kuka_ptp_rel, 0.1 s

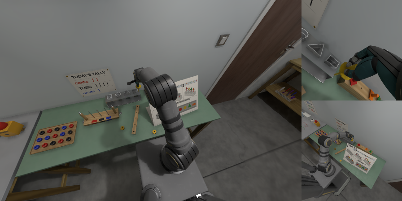R joints -24 30 -18 95 6 20 6, 593 91 196, 1 -1 -100, 100 2 1, 7, tips 13 30 104, 18 48 104, 3 51 105. Torso joints 593. Base. Camera 11 140 757, 58 -16 -80, -26 -97 0

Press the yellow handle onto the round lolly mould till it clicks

PTP_REL {A1 -2.41, A2 1.91, A3 -0.60, A4 -2.85, A5 -0.37, A6 1.19, A7 1.73}
GRIP(0.0)
